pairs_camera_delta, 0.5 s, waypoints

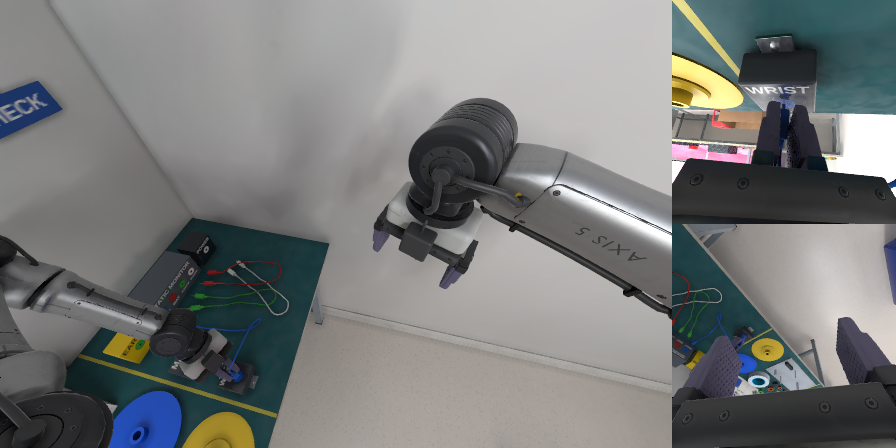R 114 46 350, 0 64 76, 82 44 -37, 94. L -266 363 595, 47 76 46, 54 -65 54, 11. Base. Camera 750, 0 -65 -76

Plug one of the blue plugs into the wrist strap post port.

R: position x=+0 y=+0 z=+0 | L: position x=+0 y=+10 z=+12 rotation rx=+0.3 ry=-0.1 rz=+0.2 grip=-11
